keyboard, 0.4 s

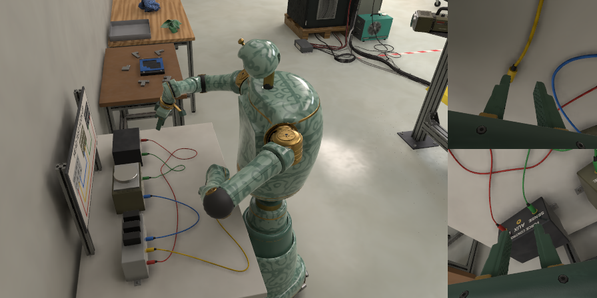R -296 958 1437, -34 93 9, -25 0 -97, 32. L -57 1116 1103, -15 94 30, -88 1 -47, 32. Base. Camera 1180, 0 61 79, 100 0 0

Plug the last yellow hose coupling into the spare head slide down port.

L> d6 f3 w8 e3
